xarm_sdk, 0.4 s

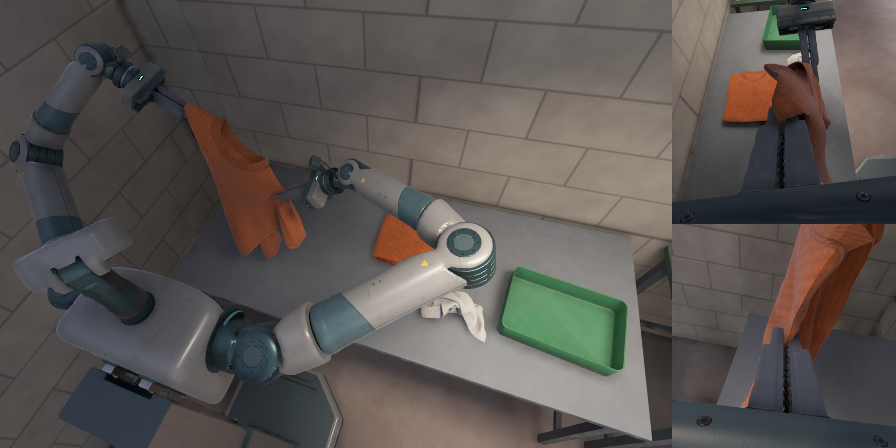R 504 -62 568, -6 87 -48, 100 6 -1, 3. L 546 158 769, 7 -79 -61, -100 -9 1, 3. Base. Camera -42 -505 1342, 52 27 -81, 33 -94 -10
right.set_servo_cartesian([503.7, -62.5, 567.5, -179.3, -61.2, 93.0])
right.set_gripper_position(17)
left.set_servo_cartesian([545.6, 157.7, 769.1, 179.4, -52.8, -84.4])
left.set_gripper_position(19)
base.move(0.0, 0.0, 0.0)

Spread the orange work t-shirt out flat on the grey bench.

right.set_servo_cartesian([518.7, -99.0, 609.0, -186.3, -50.7, 94.3])
right.set_gripper_position(0)
left.set_servo_cartesian([549.7, 160.0, 760.2, 185.4, -48.8, -89.0])
left.set_gripper_position(0)
base.move(-0.1, -0.1, 0.0)
